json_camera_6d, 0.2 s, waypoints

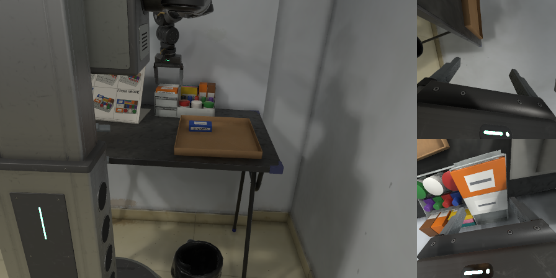R -180 -262 1366, -4 84 54, -100 -6 1, 99. L -285 16 827, 93 0 36, 25 -73 -64, 110. Base. Camera 1193, 6 -91 -41
{"right": {"position": [-0.180, -0.262, 1.366], "rotation": [-0.036, 0.536, -0.843, -0.998, -0.055, 0.007], "gripper": 0.099}, "left": {"position": [-0.285, 0.016, 0.827], "rotation": [-0.259, -0.689, 0.677, 0.245, -0.725, -0.644], "gripper": 0.110}, "base": [0.000, 0.000, 0.000]}

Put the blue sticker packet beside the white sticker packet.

{"right": {"position": [-0.137, -0.284, 1.295], "rotation": [-0.032, 0.527, -0.849, -0.998, -0.059, 0.001], "gripper": 0.099}, "left": {"position": [-0.285, 0.017, 0.827], "rotation": [-0.258, -0.688, 0.678, 0.241, -0.725, -0.645], "gripper": 0.110}, "base": [0.000, 0.000, 0.000]}
